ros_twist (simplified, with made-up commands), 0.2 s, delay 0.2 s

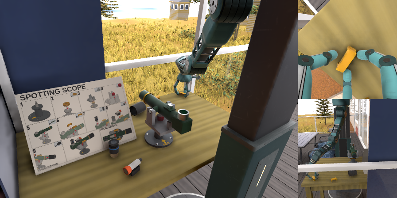R 528 -286 24, -1 0 -100, -38 92 1, 47, tips 0 -32 152, 27 16 152, -27 16 153. Base. Camera -349 572 589, 74 -49 -46, -54 -84 4

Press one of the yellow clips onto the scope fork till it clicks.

twist: {linear: {x: 0.000, y: 0.000, z: 0.000}, angular: {x: 0.00, y: 0.00, z: 0.00}}
gripper: {position: 0.045}
thumb: {thumb_x: 0.000, thumb_y: 0.017, thumb_z: 0.000}
index: {index_x: -0.014, index_y: -0.007, index_z: 0.000}
middle: {middle_x: 0.013, middle_y: -0.009, middle_z: 0.000}
cmd_vel: {linear: {x: 0.000, y: 0.000}, angular: {z: 0.00}}
